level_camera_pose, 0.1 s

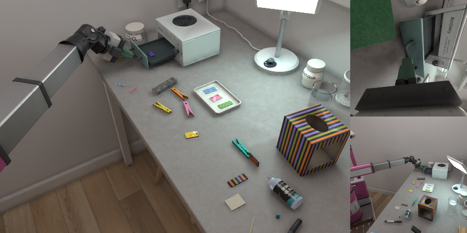R -215 637 1035, 67 63 38, 55 -77 31, 0. Camera 690, -4 69 72, 100 6 0
R446659509567563538555423531000

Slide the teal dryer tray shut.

R452659512567564538556423531000
